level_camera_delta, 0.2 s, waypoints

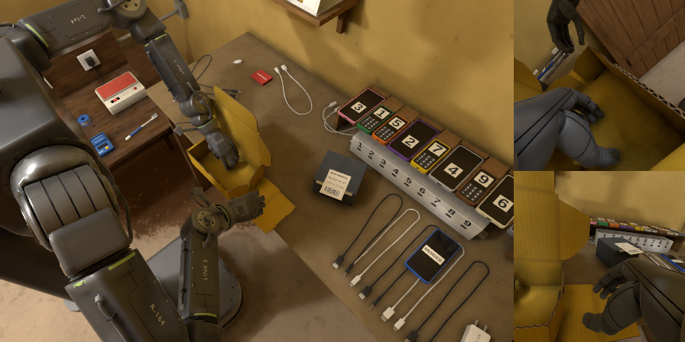R -93 743 389, -3 83 56, 96 -14 25, 29, tips 13 18 104, 18 60 105, 3 60 106, -11 61 102, -24 63 92. L -179 804 557, 1 100 0, -65 0 76, 46, tips 13 -10 104, 18 -68 105, 4 -69 105, -11 -69 102, -23 -71 92. Base. Camera 1668, -7 84 54, 100 9 0

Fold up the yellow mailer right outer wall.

R486519468504532524501t500500500i500500500m501500499l500500500 L499512499499501500500t500497501i500499500m500494502r500500500l500501500 B500500500
